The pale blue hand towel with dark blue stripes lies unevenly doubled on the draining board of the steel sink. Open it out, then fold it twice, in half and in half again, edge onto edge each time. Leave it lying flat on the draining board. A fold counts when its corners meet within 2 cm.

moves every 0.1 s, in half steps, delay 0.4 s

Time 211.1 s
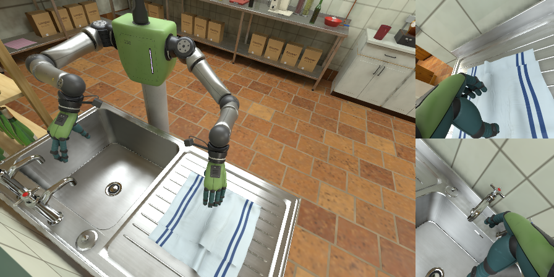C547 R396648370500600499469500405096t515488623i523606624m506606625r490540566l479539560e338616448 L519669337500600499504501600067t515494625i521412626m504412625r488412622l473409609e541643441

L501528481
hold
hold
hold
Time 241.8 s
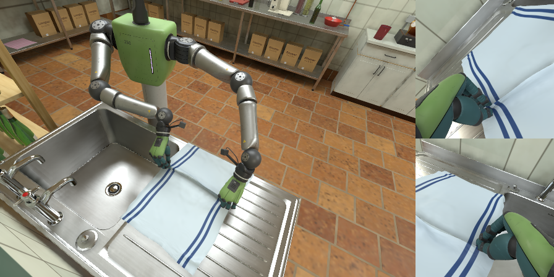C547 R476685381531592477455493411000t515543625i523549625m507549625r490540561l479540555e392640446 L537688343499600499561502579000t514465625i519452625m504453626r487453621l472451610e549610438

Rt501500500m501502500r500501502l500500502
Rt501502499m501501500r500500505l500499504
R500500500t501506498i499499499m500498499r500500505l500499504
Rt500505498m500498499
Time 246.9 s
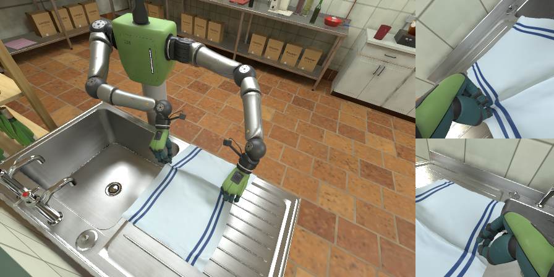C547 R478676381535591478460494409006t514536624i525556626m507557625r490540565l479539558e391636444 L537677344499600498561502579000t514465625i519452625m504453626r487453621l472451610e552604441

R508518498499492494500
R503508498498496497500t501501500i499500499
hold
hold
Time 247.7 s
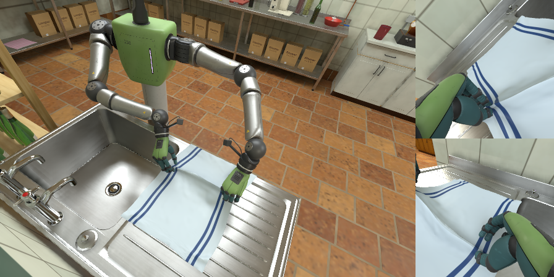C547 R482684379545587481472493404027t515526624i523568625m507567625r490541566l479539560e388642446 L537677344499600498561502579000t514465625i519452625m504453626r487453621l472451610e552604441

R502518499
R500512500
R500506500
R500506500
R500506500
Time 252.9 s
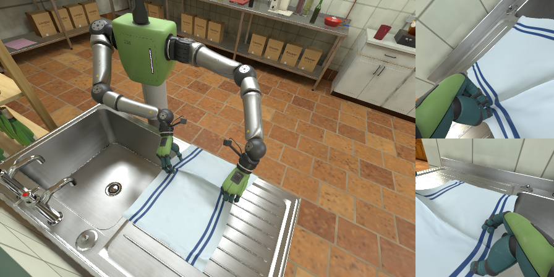C547 R485686383546585473461492408069t515505625i524589626m506590625r491540565l479539559e392647449 L537677344499600498561502579000t514465625i519452625m504453626r487453621l472451610e552604441

R500506500
R500514500
R500518500
R500516500
R500516500
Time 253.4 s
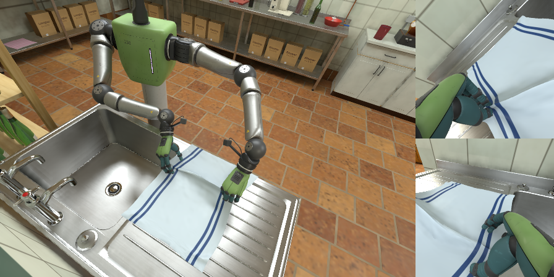C547 R485686383546584471458492410072t515503624i524590626m506590625r491540566l479539560e392647450 L537677344499600498561502579000t514465625i519452625m504453626r487453621l472451610e552604441

R500512500t497500500
hold
R500508500t494500500
hold
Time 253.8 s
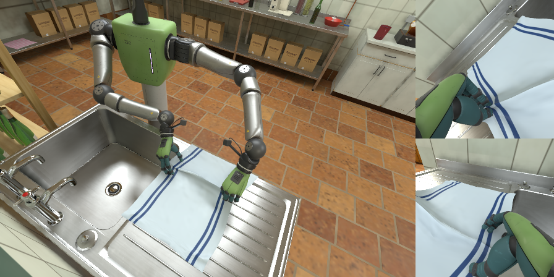C547 R485689383547583471458492410072t517503624i524590626m506590625r491540566l479539560e392648450 L537677344499600498561502579000t514465625i519452625m504453626r487453621l472451610e552604441

Rt493500500m500499500
Rt492500500
hold
Rt491500500
Rt495506500i500496500m500494500
Rt497512500i500490500m500489500e501494497
R498510501497500504500t497511500i500489500m500488500
Rt497511500i500489500m500488500
Rt497510500i500490500m499490500
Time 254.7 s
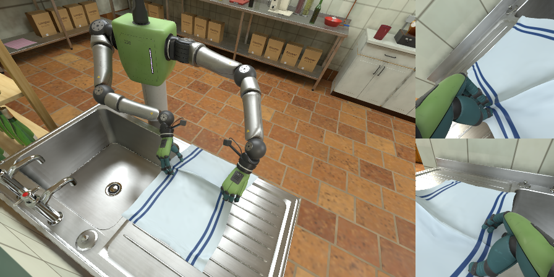C547 R485689383547583471458493410071t518504625i524590626m506589625r491540566l479539560e392649450 L537677344499600498561502579000t514465625i519452625m504453626r487453621l472451610e552604441

R499510498497502504500t496510499i500494499m499495500
Rt496509500i500496500m499495500
Rt497504499i500496499m499496499r500500499l500500499
R497510499498500501500t498509498i499492499m499492498r500500497l500500497
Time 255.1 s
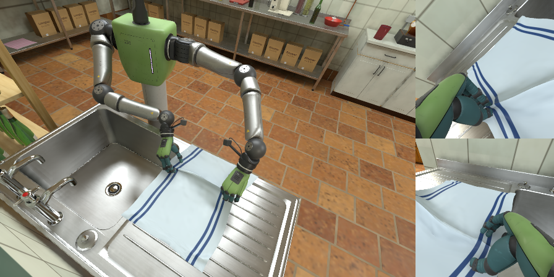C547 R485689383547583471458492410049t519513625i524576626m507577625r491540566l479539560e392648450 L537677344499600498561502579000t514465625i519452625m504453626r487453621l472451610e552604441

Rt498516496i499489498m499489497l501500497
Rt498514497r500500497e501496497
Rt499506499m500493500r500500497l501501497
R502506503500502500500t499497501i500499500m500496501e503490496
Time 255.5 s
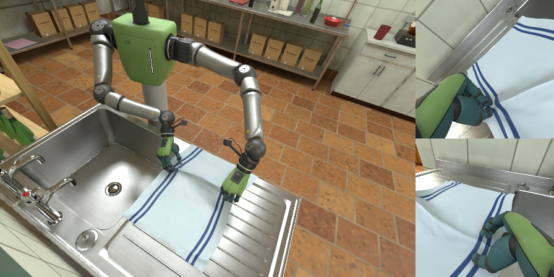C547 R485689383546583469458490410036t518520624i524569625m507573625r491540566l479539559e393647450 L537677344499600498561502579000t514465625i519452625m504453626r487453621l472451610e552604441

R502506503t499495502i501501501r500500497l500500498
R502506503501500502500t499495502m499498501l500500498
Rt500496501r499501499l500501499
R502508503500500500500r499502500l500501500
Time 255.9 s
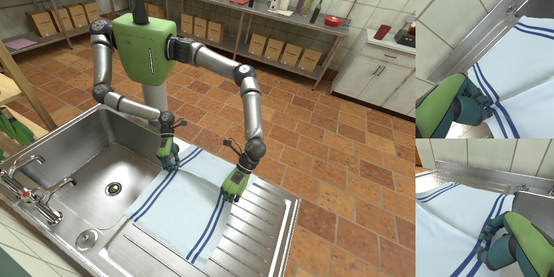C547 R484689382545583468457488410014t516534622i523560623m507566623r491540562l479540555e393647449 L537677344499600498561502579000t514465625i519452625m504453626r487453621l472451610e552604441

Rm500498501r499501501l500500502
Rt499497501i500500501r500500502
Rt499497501r500500503l500499502
Rl500499502
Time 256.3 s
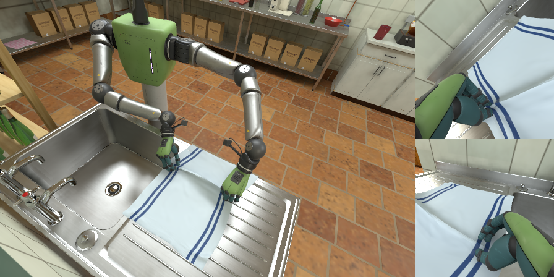C547 R484689382544583467457487411019t516530623i524561624m506565624r490540559l479540553e393645449 L537677344499600498561502579000t514465625i519452625m504453626r487453621l472451610e552604441

Ri500499500r500500502
R504498503502496503500l501500502
R504478503503488505500r500500501
R505462504502482508500m500498500r500500501
R505464509502478512500t499497500i500510500m500507500r500500502l500500502
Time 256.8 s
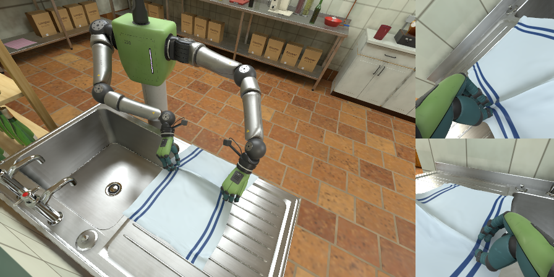C547 R484689383544583466457487411020t516528624i524561625m507565625r490541562l478540556e393646449 L537677344499600498561502579000t514465625i519452625m504453626r487453621l472451610e552604441

R509476511502474515500
R506490506501482511500
R501498502t500499500i500503500r500500501
hold
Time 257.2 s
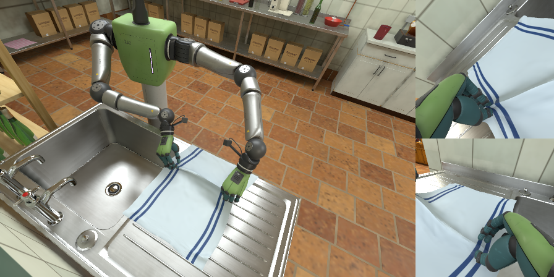C547 R485685383543585471464487408021t515526624i524560625m506563625r490541564l479540558e391643447 L537677344499600498561502579000t514465625i519452625m504453626r487453621l472451610e552604441

R501500502501498502500
R503500505501490506500
R506500510500480509500
R508500514502474512500
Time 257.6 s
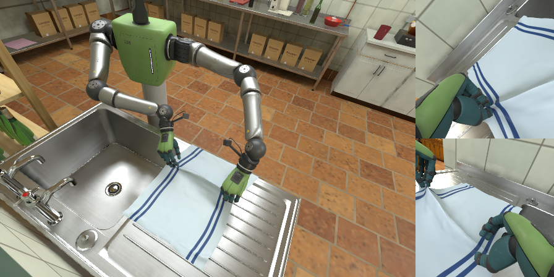C547 R486682385540589477477485404032t515524624i524570625m506570625r490540566l479540560e390640446 L537677344499600498561502579000t514465625i519452625m504453626r487453621l472451610e552604441

R509500516503472514500
R510502517503470517500e496494497
R510502517503468517500e500502500
R512500518503468517500
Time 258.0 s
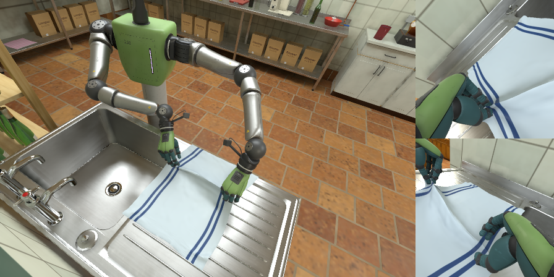C547 R487682387538590480486485402032t515523624i524570625m506570625r490540566l479540560e389639445 L537677344499600498561502579000t514465625i519452625m504453626r487453621l472451610e552604441

R511502516503470517500
R510502517503470514500
R510500517503470514500
R509500516503472514500
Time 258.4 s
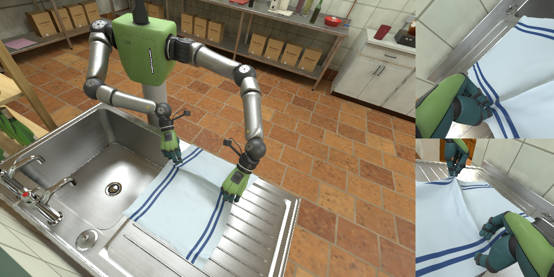C547 R488682391530595490510486401032t515523624i524571625m506570625r490540566l479540560e388637444 L537677344499600498561502579000t514465625i519452625m504453626r487453621l472451610e552604441

R511502515502476512500
R507502512501482511500
R505500509501486506500
hold
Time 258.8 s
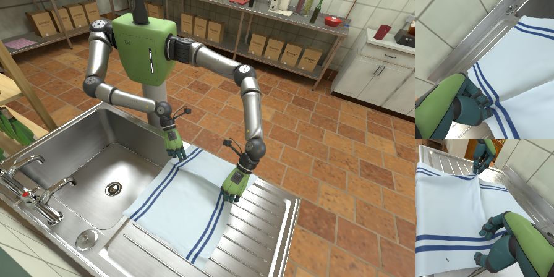C547 R490683395520598498534491406032t515523624i524571625m506570625r490540566l479540560e389634443 L537677344499600498561502579000t514465625i519452625m504453626r487453621l472451610e552604441

hold
hold
R498508497
R496520493
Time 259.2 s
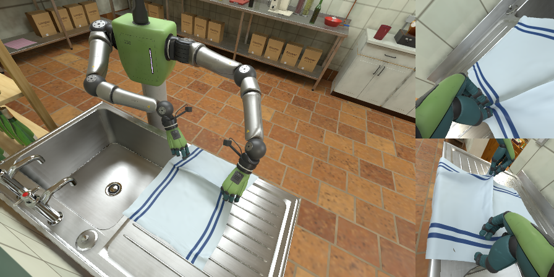C547 R492683398512599501548495413032t515523624i524571625m506570625r490540566l479540560e391631443 L537677344499600498561502579000t514465625i519452625m504453626r487453621l472451610e552604441

R496524493
R498522497
R499516498
R500508500
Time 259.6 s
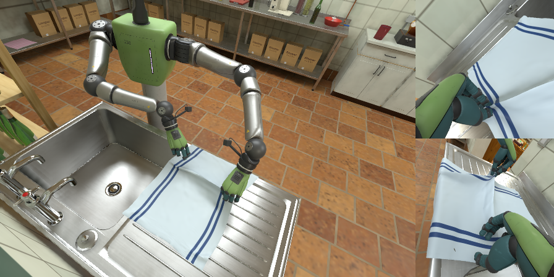C547 R492684398512599501549495413032t515523624i524571625m506570625r490540566l479540560e391632443 L537677344499600498561502579000t514465625i519452625m504453626r487453621l472451610e552604441

R498508501
hold
R496506497
R496506493t500499501
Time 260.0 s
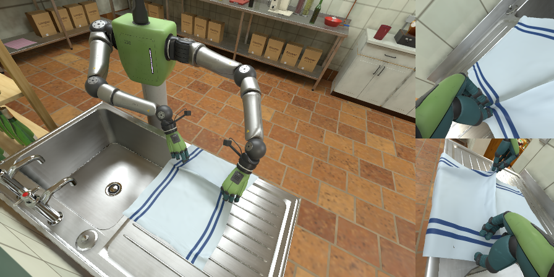C547 R491688397512599501549495413032t515523624i524571625m506570625r490540566l479540560e391634444 L537677344499600498561502579000t514465625i519452625m504453626r487453621l472451610e552604441

R494506490
R490506487
R489506485499500503500
R489506484t498499500
R490506487
R491506489t497499500
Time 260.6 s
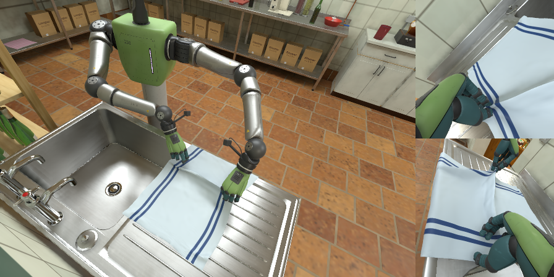C547 R491688396512599502549496413033t516523625i524571625m506570625r490540566l479540560e391634444 L537677344499600498561502579000t514465625i519452625m504453626r487453621l472451610e552604441

hold
R495506496
hold
Rt497499500
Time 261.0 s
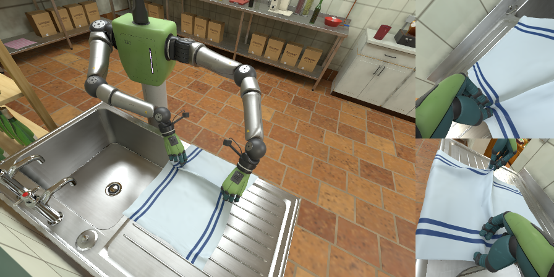C547 R489688393511599502549496413033t516523625i524571625m506570625r490540566l479540560e391634444 L537677344499600498561502579000t514465625i519452625m504453626r487453621l472451610e552604441

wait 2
R499482498500508496500t498498500i500501500m500501500
R496466497499518489500t498496500i500503500m500503500
R495466496498524488500t500497500m500503500
R494476494498528485500t501499500
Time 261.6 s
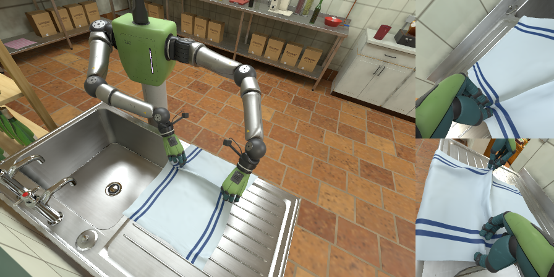C547 R488688392511599502549496413033t515523624i524571625m506570625r490540566l479540560e391634444 L537677344499600498561502579000t514465625i519452625m504453626r487453621l472451610e552604441

R496488493498528485500t502500500
R492496490498530485500
R492498490497530483500
R493500492497530483500e498516505
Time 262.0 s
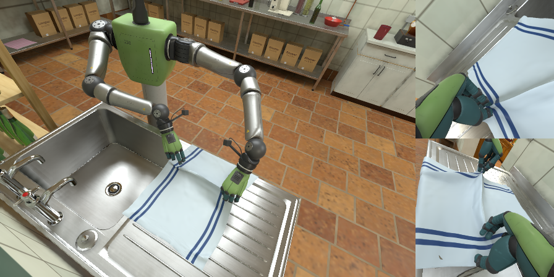C547 R488682392517599500538493408038t513520624i524573625m507573625r490540566l479540560e389633443 L537677344499600498561502579000t514465625i519452625m504453626r487453621l472451610e552604441

R495500491500532484500
R495500491500532484500
R493500492497530483500
R493500492498530485500
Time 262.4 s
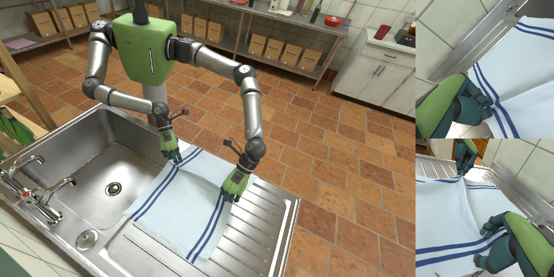C547 R487680389529596493516489402039t515520624i524573625m507573625r490540566l479540560e387637444 L537677344499600498561502579000t514465625i519452625m504453626r487453621l472451610e552604441

R495500491499528487500
R496500493499526487500
R495500496499520489500
R498500497500514491500e505504502
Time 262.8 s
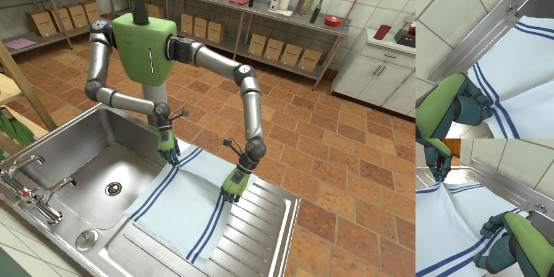C547 R486680387538591485490488401039t515520624i524573625m507573625r490540566l479540560e388642446 L537677344499600498561502579000t514465625i519452625m504453626r487453621l472451610e552604441

R501500497500508496500
hold
hold
hold
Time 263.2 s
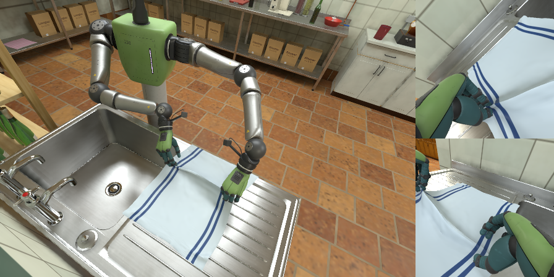C547 R485680385543587477471489405039t515520624i524573625m507573625r490540566l479540560e390645448 L537677344499600498561502579000t514465625i519452625m504453626r487453621l472451610e552604441

L496480505
L490462510
L487452514e518488524
L488448516
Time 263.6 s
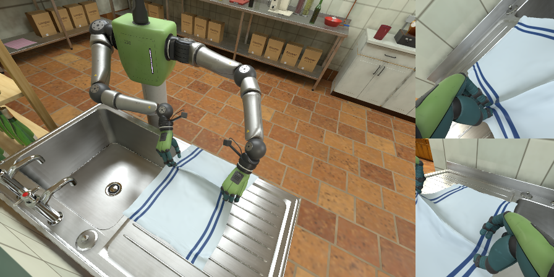C547 R485680385544586475467490406039t515520624i524573625m507573625r490540566l479540560e390645448 L537677344499600498561502579000t514465625i519452625m504453626r487453621l472451610e552604441

L488448516
L484450516
L484456516
L487464514
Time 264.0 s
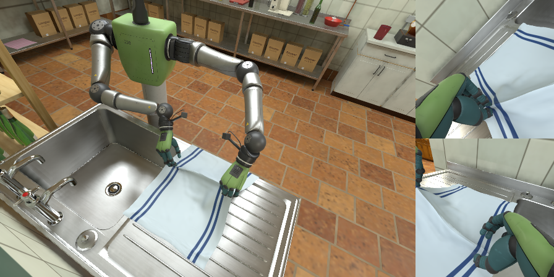C547 R485680385544586475467490406039t515520624i524573625m507573625r490540566l479540560e390645448 L535669346499600498561502579000t514465625i519452625m504453626r487453621l472451610e555601444

L493478508
hold
hold
hold
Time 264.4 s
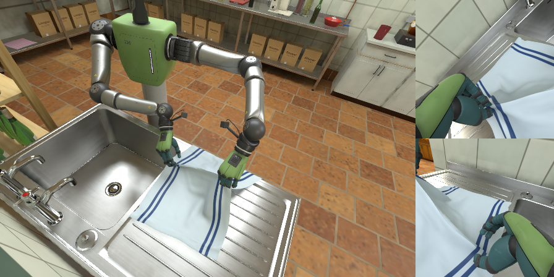C547 R485680385544586475467490406039t515520624i524573625m507573625r490540566l479540560e390645448 L532659349499600498561502579000t514465625i519452625m504453626r487453621l472451610e558598449

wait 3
Re498492497
Re496478489
Re494468485
R500504500499502498500
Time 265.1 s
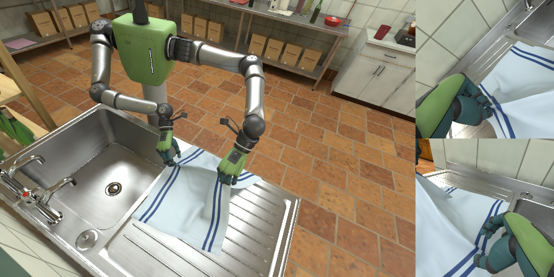C547 R485680385544586475467490406039t515520624i524573625m507573625r490540566l479540560e390645448 L532657350499600499561502579000t514465625i519452625m504453626r487453621l472451610e558598450

R501514502498504497500
R502522503496506497500
R504526503496508497500
R504526503496508497500
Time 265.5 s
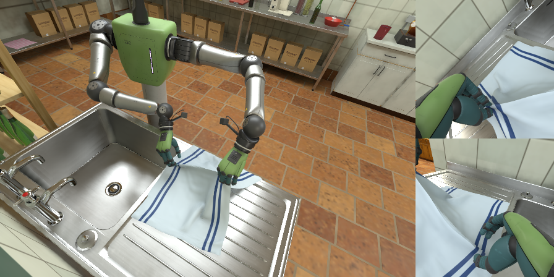C547 R485680385544586475467489406039t515520624i524573625m507573625r490540566l479540560e390641446 L532657350499600499561502579000t514465625i519452625m504453626r487453621l472451610e558598450

R501524502496508497500
R501520502498506497500
R500510500498504497500
R500504500
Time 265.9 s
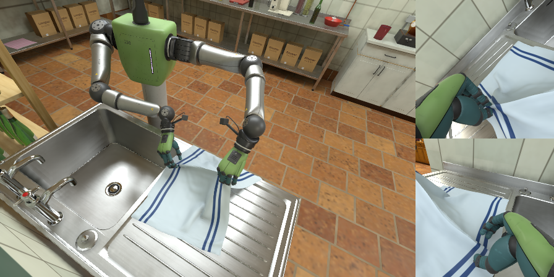C547 R486685385545584471462488408039t515520624i524573625m507573625r490540566l479540560e391644448 L532657350499600499561502579000t514465625i519452625m504453626r487453621l472451610e558598450

hold
hold
R501500502t500505500i500496500m500496500
R502500503i500495500m500495500
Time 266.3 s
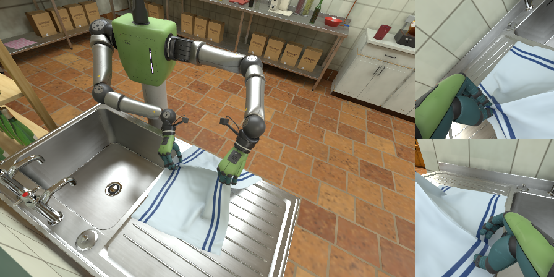C547 R486688385546583467458487410039t515520624i524573625m507573625r490540566l479540560e392647449 L532657350499600499561502579000t514465625i519452625m504453626r487453621l472451610e558598450

R502500503t500505500i500495500m500495500
R502500503t500504500i500495500m500495500
R502500503t500504500i500495500m500495500e503490496
R502500503t500504500i500495500m500495500e503484494
R502498503t500504500i500495500m500495500
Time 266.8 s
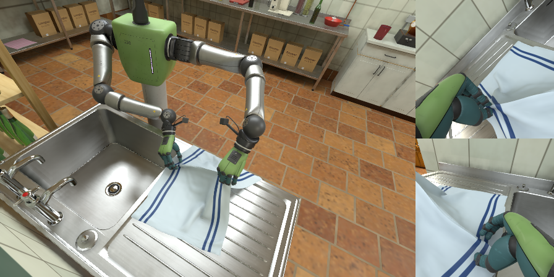C547 R486688386546583467458487410032t515523624i524570625m506570625r490540566l479540560e393647449 L532657350499600498561502579000t514465625i519452625m504453626r487453621l472451610e558598450

R502498503t500504500i500495500m500495500
R502500503t500504500i500495500m500495500e503492498
R504500503t500505500i500495500m500495500e504488495
R502500503t500505500i500495500m500495500e503492496
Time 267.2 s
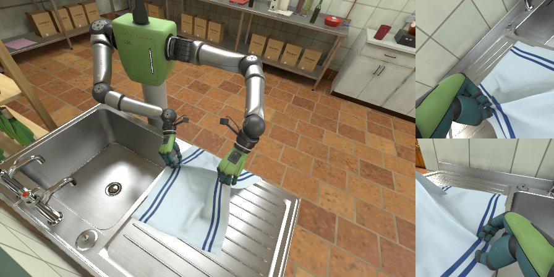C547 R487688387546583467458487410021t515528624i524564625m506564625r490540566l479540560e393645449 L532657350499600499561502579000t514465625i519452625m504453626r487453621l472451610e558598450

R502500503t500505500i500494500m500495500
Rt500505500i500494500m500495500
Rt500505500i500494500m500494500
Rt500505500i500494499m500494500
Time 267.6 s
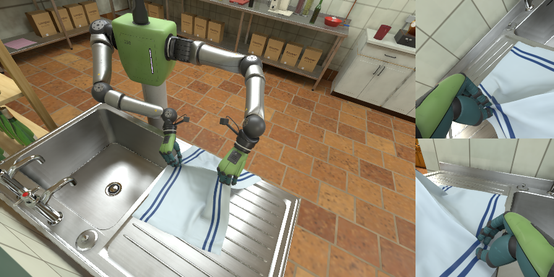C547 R487688387546583467458487410010t515533625i524558626m506558625r490540566l479540560e393644448 L532657350499600499561502579000t514465625i519452625m504453626r487453621l472451610e558598450

Rt500506499m500494499
Rt500508499i499496499
R500500500t500507498
R499492498t500512496i498494498m498493497r500500498l500500498
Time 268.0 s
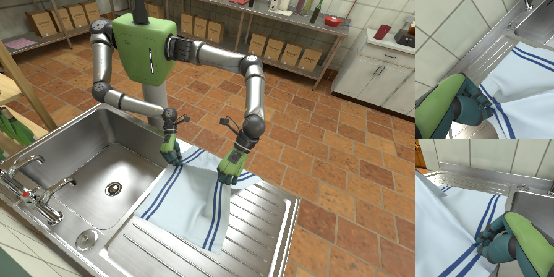C547 R487688388546583467458487410000t515538625i524552626m507552626r490540566l479540560e393643448 L532657350499600499561502579000t514465625i519452625m504453626r487453621l472451610e558598450

R498482497t500513496i498494498m498492496r500500497e497504502
R497472495r500500497l501500497e496510505
R496466493t501513496r500500497
R495462491i498495498r500500497l501501498
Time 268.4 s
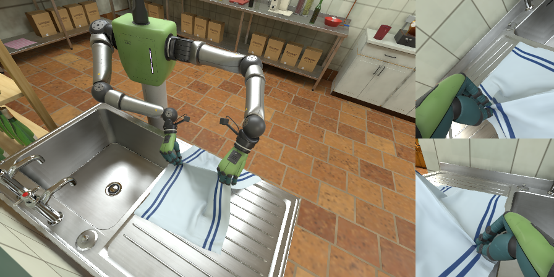C547 R487688388546583467458487410000t515538626i525549625m507551627r490540566l479540560e393643448 L531657350499600498561502579000t514465625i519452625m504453626r487453621l472451610e558598450

R494460490t501514495r500500497l500500498
R497476495r500500497l500500498
R499492498i498494498m500492496l500500498
Rt501515495r500501497l500501498
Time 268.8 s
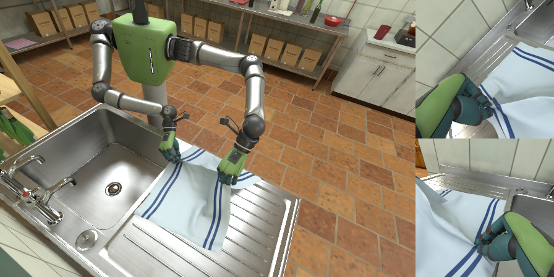C547 R487682387546583467458488410000t515538626i524548625m506550627r490540563l479540557e392644448 L532657350499600498561502579000t514465625i519452625m504453626r487453621l472451610e558598450

Rl500501498
Rt501516495l500501498
Ri497494498r499501499
Rl500501499
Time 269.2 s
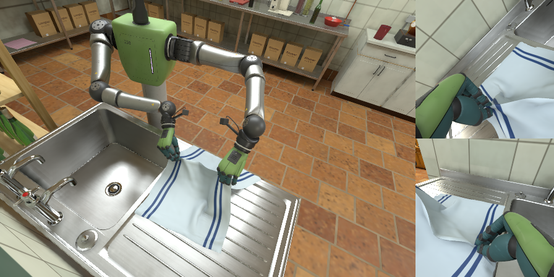C547 R486677385546583467458487410000t515538625i524548625m506550627r490540559l479540554e392642447 L532657350499600498561502579000t514465625i519452625m504453626r487453621l472451610e558598450

Rt501517494m498491495r500501499
Rr500501499
R500490500500498500500t501518494i497493497r500501499 L504496500
R503466496500494500500 L513486499498500501500
R503442494499490498500i498492497 L524474498
R507422492496486497500i498492497m498490495e483458482 L534464499498498501500
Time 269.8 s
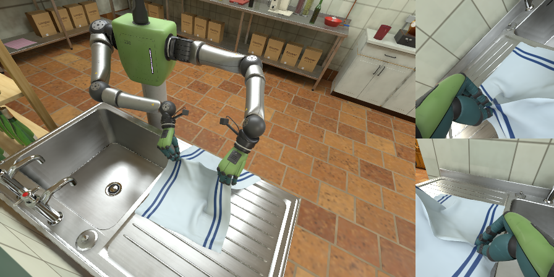C547 R486677385546583467458487410000t515539626i524548625m508550627r490542557l478542551e392642447 L532657350499600498561502579000t514465625i519452625m504453626r487453621l472451610e558598450

R509412491496482497500t502519494e478430473 L538460499496496500500
R510406492496480497500t501519493e478414473 L540458498496496500500
R509406495495482496500t502520493i497492497e479412479 L539456501496498500500
R511404499497482495500m498489494e481404483 L538448506496498500500
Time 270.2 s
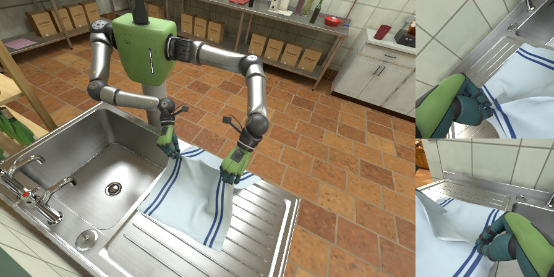C547 R487670385547582469462487408000t515539626i524549625m507550627r490543556l478542551e390639446 L534654350499600498561503579000t514465625i519452625m504453626r487453621l472451610e559598451

R515406510498482497500t502520492e488414491 L537442516497496502500
R521412525497484499500t502521492e495418496 L534434529497496502500
R524418535496486497500i496491496e498414501 L530428538496498500500
R527418540496484497500e500414504 L528422546496498500500
